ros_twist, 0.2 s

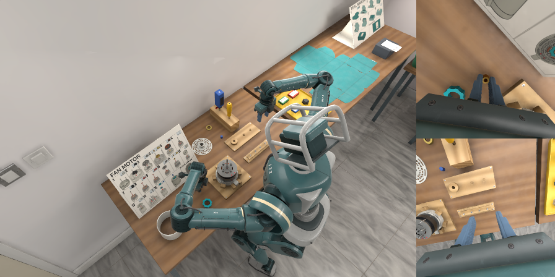R 318 -291 995, 0 1 -100, -26 -97 -1, 45. L 425 158 801, 1 1 -100, 27 -96 0, 14. Base. Camera -11 625 2147, 35 -46 -82, -83 -56 -4

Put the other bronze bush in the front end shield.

right_twist: {linear: {x: 0.000, y: 0.000, z: 0.000}, angular: {x: 0.00, y: 0.00, z: 0.00}}
right_gripper: {position: 0.045}
left_twist: {linear: {x: -0.003, y: -0.005, z: 0.082}, angular: {x: 0.00, y: 0.00, z: 0.02}}
left_gripper: {position: 0.000}
cmd_vel: {linear: {x: 0.000, y: 0.000}, angular: {z: 0.00}}
